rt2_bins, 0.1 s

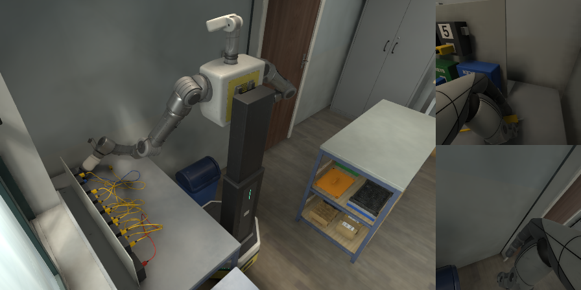R 328 -321 128, 13 11 -99, 64 -76 0, 17, tips 15 27 134, 16 75 135, 7 46 80, -11 44 71. L 556 671 27, 43 37 -83, 59 -80 -5, 7, tips 16 -34 133, 17 -69 134, 7 -47 79, -11 -43 70. Base. Camera -790 914 1146, 56 -57 -61, -69 -72 4

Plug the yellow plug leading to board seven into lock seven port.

0 128 128 128 128 128 128 212 128 128 128 128 128 128 128 128 128 128 128 128 129 128 127 128 128 128 218 128 128 128 128 128 128 128 128 128 128 128 128 128 128 128
